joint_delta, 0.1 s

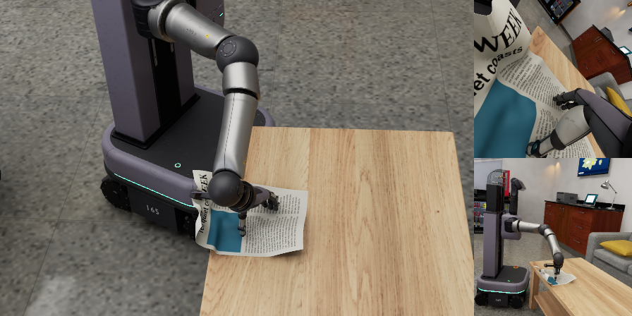R joints 95 10 -57 66 -94 97 17, 456 -371 440, 6 2 -100, 3 100 2, 81, tips 14 -7 103, 18 89 104, 4 90 105, -11 90 102. Torso joints 365. Camera 1108 -1379 1699, -42 61 -67, 85 53 -5

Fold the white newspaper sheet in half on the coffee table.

R502501500499498502501500t501501501i500500500m500497502r500500500
